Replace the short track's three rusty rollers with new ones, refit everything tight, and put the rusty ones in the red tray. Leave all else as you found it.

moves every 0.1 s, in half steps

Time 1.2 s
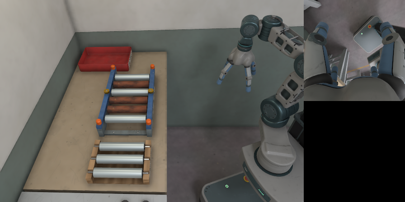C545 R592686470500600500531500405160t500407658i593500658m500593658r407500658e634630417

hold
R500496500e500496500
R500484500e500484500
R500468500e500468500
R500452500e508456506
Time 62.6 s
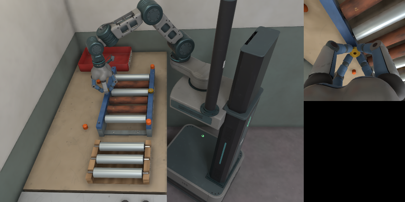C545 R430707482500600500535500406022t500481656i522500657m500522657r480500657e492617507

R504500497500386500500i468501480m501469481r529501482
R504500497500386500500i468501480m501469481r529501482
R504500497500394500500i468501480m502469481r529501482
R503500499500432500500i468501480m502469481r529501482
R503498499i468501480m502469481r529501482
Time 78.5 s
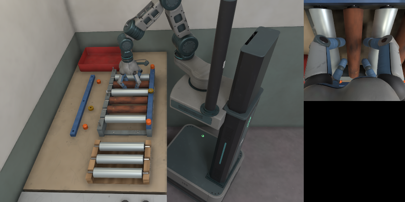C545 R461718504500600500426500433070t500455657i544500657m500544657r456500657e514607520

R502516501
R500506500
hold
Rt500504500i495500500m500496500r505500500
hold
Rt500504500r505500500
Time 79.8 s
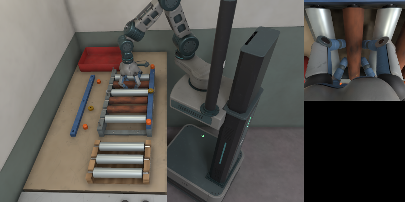C545 R461720504500600500426500433055t500462656i535500657m500536656r462500657e513608520

hold
hold
R500490500501500507500
R501480498501500516500
R502474496500500520500
R499474497500500518500
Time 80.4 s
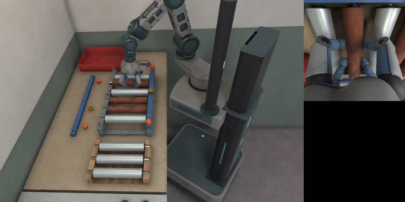C545 R461716504491600500426493433055t500462656i535500657m500536656r462500657e519606521

R485482499501500512500
R471488500
R464490501
R466490502
R471474502
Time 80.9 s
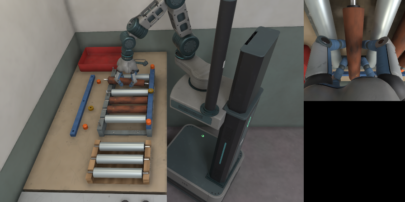C545 R454713504486599501427490433055t500462656i535500657m500536656r462500657e518606521

R477456502
R490440515500500496500
R502432532499500488500
R508436553500500482500
R508450568500500482500
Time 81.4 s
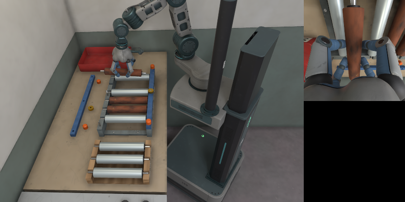C545 R452699510493600500426495433055t500462656i535500657m500536656r462500657e521605523

R491470584500500487500
R473486595500502491500
R457496599
R451500599
R449502598
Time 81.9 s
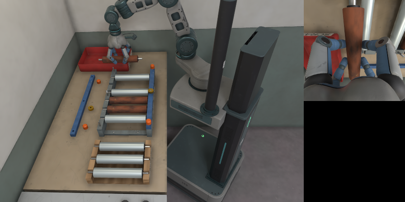C545 R445695534501600500425500433055t500462656i535500657m500536656r462500657e513608530

R449502598
R448502597
R448502597
R448502597502502501500t500521492i466501482r536501483
R448504595i466501482r536501483
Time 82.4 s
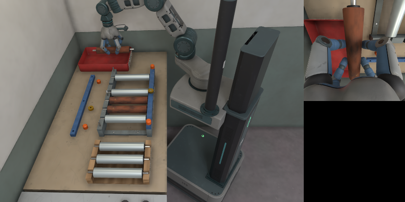C545 R432696560501600500425501434055t500462656i535500657m500536656r462500657e498617539

R450510591i466501483r536501483
R453520586i466501483r536501483
R462534571501502503500i466501483r536501483
R471546553i466501483r536501483
R479548534i466501483r536501483
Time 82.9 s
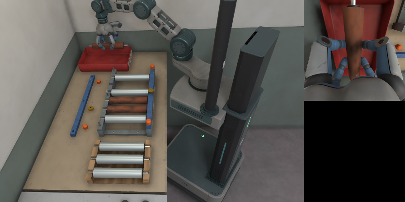C545 R421703581501600499424500434055t500462656i535500656m500536656r462500657e485631549

R484544524i466501483r536501483
R490528511i466501483r536501483
Ri466502483r536502483
Ri466502483r536502483
R500496500i466502483r536502483
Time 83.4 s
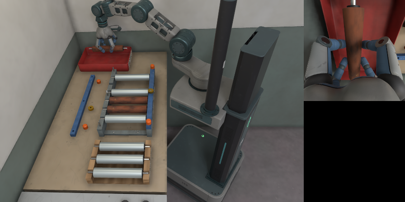C545 R419709584500600500424500435055t500462656i535500656m500536656r462500657e482636551

Ri466502483r536502483
R500512500i466502483r536502483
R504536497i466502483r536502483
R505552498i466502483r536502483
R505552498i466502483r536502483e502518510
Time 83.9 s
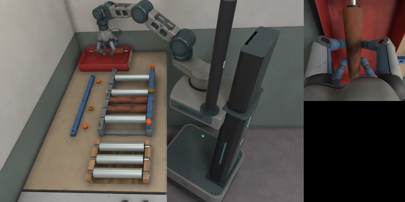C545 R419716584500600500424500435055t500462656i535500656m500536656r462500657e482637551

R504544500i466502483r536502483e502518510
R502536501i466502483r536502483
R501528498i466502483r536502483
R501524498i466502483r536502483
R502516501t500521493i466502483r536502483
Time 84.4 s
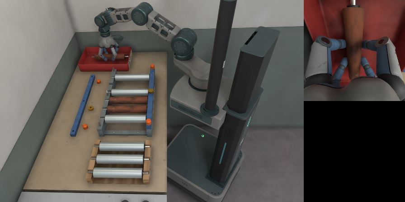C545 R420726584500600500424500435055t500462656i535500656m500536656r462500657e482641553

Ri466502483r536502483
Ri466502483r536502483
Ri466502483r536502483
Ri466502482r536502482
R500498500i466502482r536502482
Ri466502483r536502483
Ri466502483r536502483
Ri466502482r536502482
R500500500t500518494i470502486m500471487r531502486
R500502500t500508498i487501496m500487496r514501496
Rt500499500i501500500m500501500r499500500
R501504498500498500500t500497500i503500500m500503500r497500500
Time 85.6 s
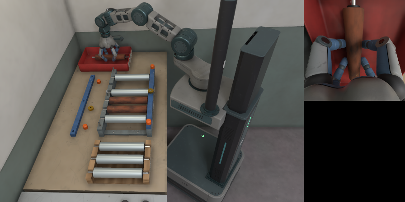C545 R420726584500600500424500435058t500460656i537500657m500537657r461500657e482641553

hold
hold
hold
hold
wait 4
R499468502
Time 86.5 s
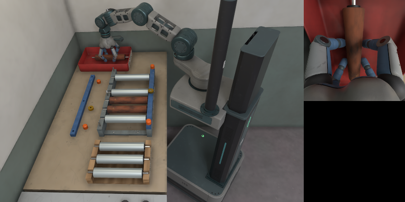C545 R420727584500600500425500434062t500458656i539500657m500539657r459500657e482641553

R499436502
R498412499
R501406498i503500500m500503500r499500500
R503404495t500499501i504500501
R505408485t500498501i505500501m500504501r497500501
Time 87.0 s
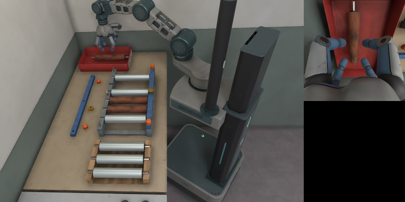C545 R420703583500600500425500434065t500458657i541500657m500541657r458500657e484634551

R514428456t500498501m500503501
R526454426
R536476406m500502500r499500500
R537492398t500499500i501500500
R535500397
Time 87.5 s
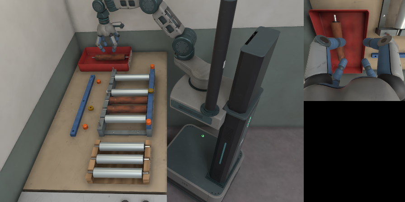C545 R427695562500600501425500434070t500456657i544500658m500544657r456500658e494619540

R535500397
R538498396
R536498395e540476466
R535500397
R537500398
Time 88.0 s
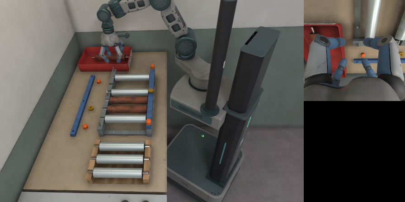C545 R437694535500600501425500434070t500455657i544500658m500545657r456500658e506611530

R536500395
R535500397498498499500
R535500397
R535498397
R535498397
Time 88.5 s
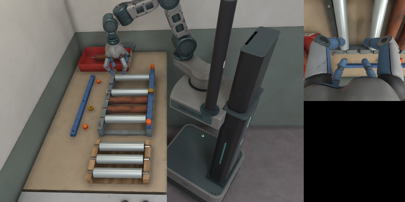C545 R446694507499600500425500434070t500455657i544500658m500545657r456500658e513607521

R537500398
R537500398
R535500397
R534506399
R533516407
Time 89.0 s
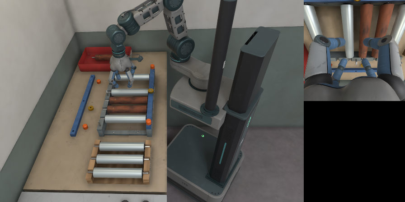C545 R456695480500600500425500434070t500455657i544500658m500545657r456500658e515605514

R525538432
R515556459
R507562481
R503554495
R500532500
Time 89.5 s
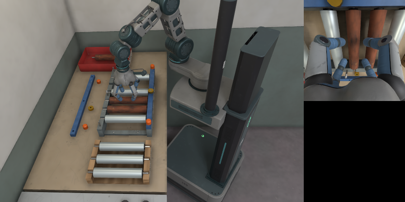C545 R459709472500600500425500433070t500455657i544500658m500545657r456500658e510607507

hold
hold
hold
hold
R502514501500498500500
R502530501
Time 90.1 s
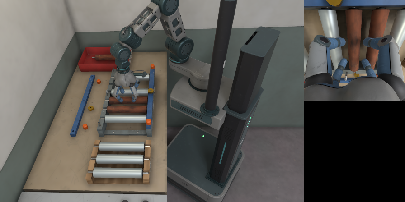C545 R459711472500600500426500433070t500455657i544500658m500545657r456500658e509607507

R502536501
R502532501
R502530501
R500526500
R500516500
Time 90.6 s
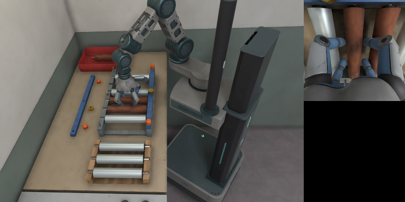C545 R459719472500600500426500433070t500455657i544500658m500545657r456500658e506609504

hold
hold
R500500500t500505500i495500500m500496500r505500500
hold
Ri495500500m500496500r505500500
Rt500499500i495500500m500496500r501500500
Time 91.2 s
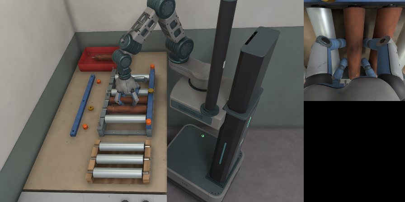C545 R459719472500600500426500433062t500459657i540500658m500540657r460500658e505609504

R500500500t500499500i499500500m500496500
Rm500496500r499500500
Rt500504499i492500498m500494499r507500498
Rt500514496i477500492m500480493r522500493
Rt500523492i465500485m500468486r535500485
Rt500524490i463500481m500464482r538500482
Rt500523491i464500482
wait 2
R500490500501500507500
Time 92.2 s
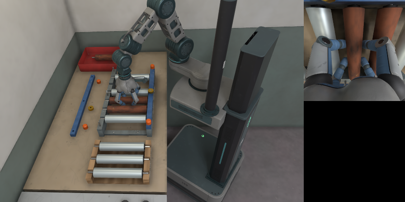C545 R459720472500600500426500433055t500462656i536500657m500536657r463500657e505609504

R500480500501500516500
R501474498501500521500
R496476500500500518500
R484482501501500512500
R471488502
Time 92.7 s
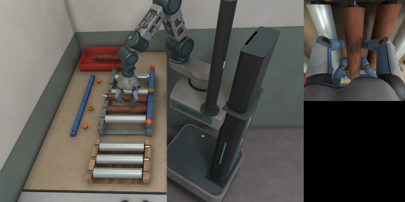C545 R457715472486599501427490433055t500462656i536500657m500536657r463500657e512607506

R464490501
R466488502
R471470502
R478450505
R493436519499500493500
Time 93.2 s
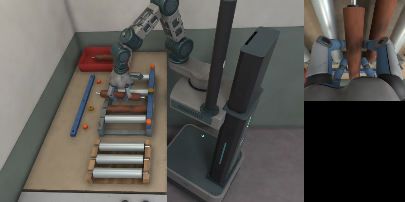C545 R449709473486599501427490433055t500462656i536500657m500536657r463500657e510607506

R509432537500500487500
R516440560500500482500
R515452576498500481500
R495472590500500487500
R474488601501500494500
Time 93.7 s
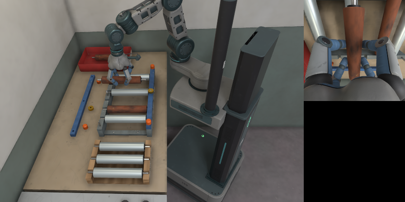C545 R451695489499600500426499433055t500462656i536500657m500536657r463500657e514605515

R462498604
R458500604500502500500e479514534
R458500604500502500500
R458502604
R457502601
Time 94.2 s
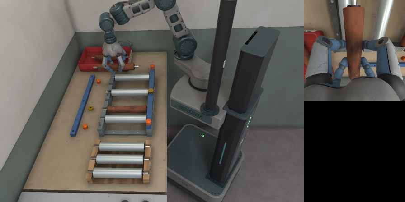C545 R440695516501600500426500433055t500462656i536500657m500536657r463500657e508609523

R457500601
R458500604
R456500603502502501500
R457500601
R457502599
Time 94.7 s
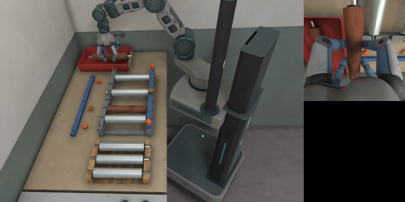C545 R429696544501600500425501434055t500462656i536500657m500536657r463500657e498615532

R458508598
R459518591
R468534573
R476546555501502503500
R482550538
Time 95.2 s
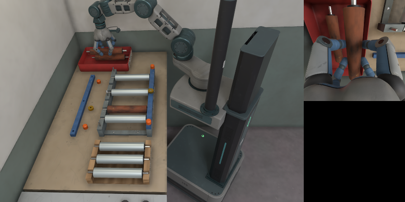C545 R420703566501600500425500434055t500462656i536500657m500536657r463500657e487626542

R486546524
R492528512
hold
R502496501
hold
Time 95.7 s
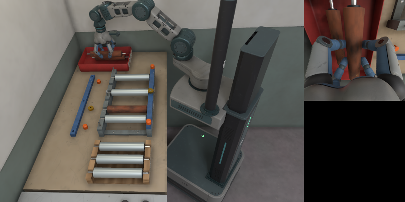C545 R418709569500600500425500434055t500462656i536500657m500536657r463500657e484629544

hold
R500524500
R500548500500498500500
R502556501
R502548501
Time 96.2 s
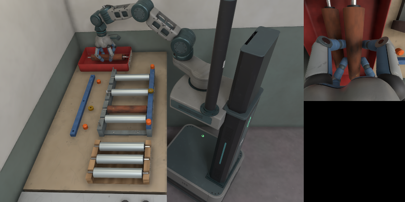C545 R418718569500600500425500434055t500462656i536500657m500536657r463500657e483632545

R502540501t500521492i464501482r536501483
R499530502i464501482r536501482
R500522504i464501482r536501482
R502516510i464501482r536501482
R503510517i464501482r536501483
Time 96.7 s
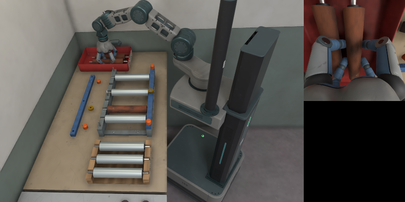C545 R418726570500600500425500433055t500462656i536500657m500536657r463500657e481635546

R501502525i464501482r536501483
R501496527i464501482r536501483
R502498528i464501482m499465482r536501482
R501498525i464501482m499465482r536501482
R501498525i464502482m499465482r536502482
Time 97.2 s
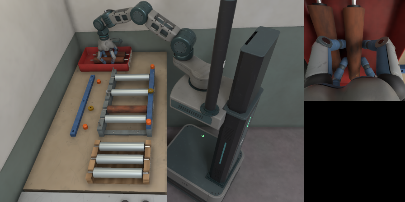C545 R419726577500600500425500434055t500462656i536500657m500536657r463500657e481638549

R501500521i464502482r536502483
R501504516i464502482r536502483
R500502509i464502482r536502483
Ri464502482r536502483
Ri464502482m499465482r536502482
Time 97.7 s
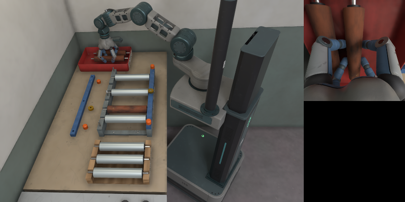C545 R419727581500600500425500433055t500462656i536500657m500536657r463500657e481639551

Ri464502482m499465482r536502482
Ri464502482m499465482r536502482
R500498500i464502482m499465482r536502482
Ri464502482m499465482r536502482
Ri464502482m499465482r536502482
Ri464502482m499465482r536502482
R500500500t500513496i477501491m499478491r523501491
R500502500t500502499i496500499m500496499r504500499
Rt500498500i502500500m500502500r498500500
R500504500t500497500i504500500m500503500r497500500
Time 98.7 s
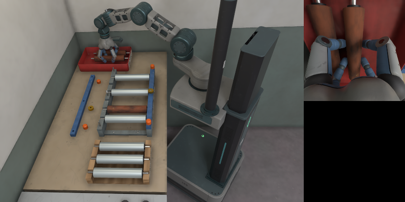C545 R419727581500600500425500434059t500460656i538500657m500538657r460500657e481639551

hold
Ri501500500r499500500
Rt500499500m500501500
R501498498
R500474500
R500440500
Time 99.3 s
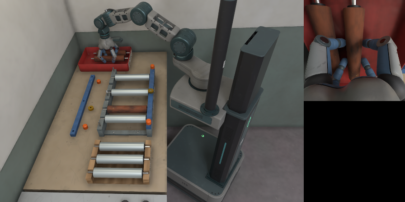C545 R419725581500600500425500434063t500458656i540500657m500540657r459500657e481639551

R500414500t500501500
R500406500i503500500m500502500r499500500
R502404496t500500501r498500500
R503406488t500498501i504500500m500504500r497500500
R513424459t500497501
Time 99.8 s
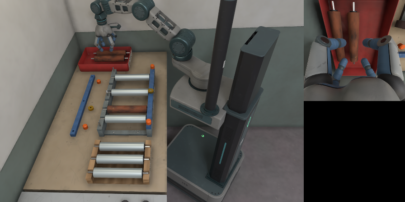C545 R419701580500600500425500433066t500458657i543500657m500542657r457500657e484631548

R522448431
R530474408i501500500
R533490398
R534498395
R534500396
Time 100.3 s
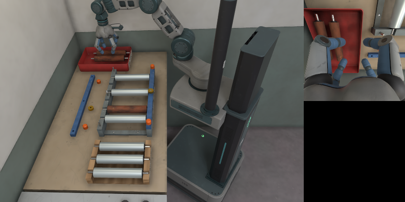C545 R426694557500600501425500434070t500456658i544500657m500545657r456500657e495617536

R534500396
R532500396
R533498394498498499500
R533498394e532484471
R534500396
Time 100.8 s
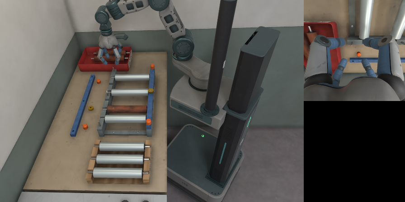C545 R435694528499600500426500433070t500456658i544500657m500545657r456500657e505609526

R534500399
R532500396
R532500396
R534500396
R534500396
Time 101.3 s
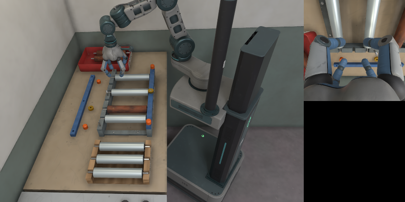C545 R444694501499600500426500433070t500456658i544500657m500545657r456500657e511606518

R532500396
R532498396
R534500396
R534500396
R533506398
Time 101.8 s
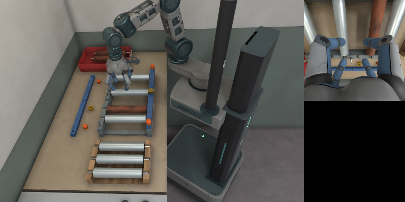C545 R452694473500600500426500433070t500456658i544500657m500545657r456500657e511605508

R531514402
R525534423
R516552452
R507560477
R503556493
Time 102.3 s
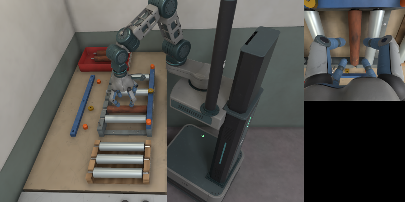C545 R458704456500600500426500433070t500456658i544500657m500545657r456500657e506607499

R500536500
R501514503
hold
hold
hold
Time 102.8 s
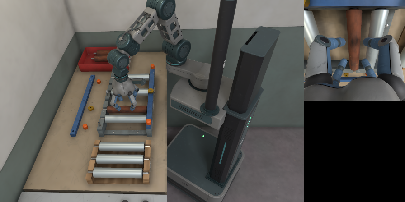C545 R458709456500600500426500433070t500456658i544500657m500545657r456500657e505608497

R500516500
R500530500
R502536501
R502532501
R502530501
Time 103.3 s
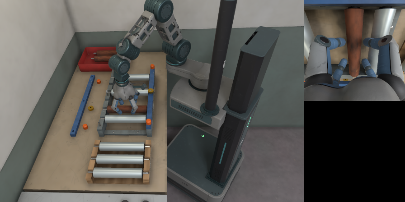C545 R458716456500600500426500433070t500456658i544500657m500545657r456500657e502609495

R500528500
R500518500
hold
hold
Rt500505500i495500500m500496500r504500500
hold
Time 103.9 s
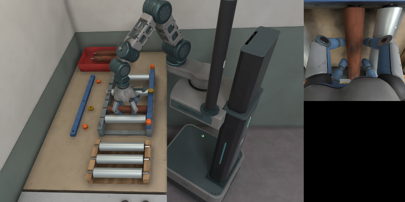C545 R458719456500600500426500433068t500457658i543500657m500544657r456500657e501610494

Rt500505500i495500500r504500500
Rt500501500i495500500m500496500r504500500
Ri499500500r504500500
Rt500499500m500496501r499500501
Rt500506499i492500498m500494499r507500499
Rt500516495i477500492m500480493r522500492
Rt500525490i465500484m500468485r535500484
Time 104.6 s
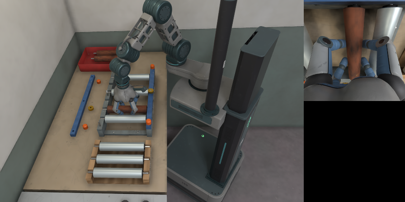C545 R458720456500600500426500433056t500462657i537500657m500537657r462500657e501610494

Rt500525489i463500482m500465483r537500482
Rr535500483
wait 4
R500496500
hold
hold
hold
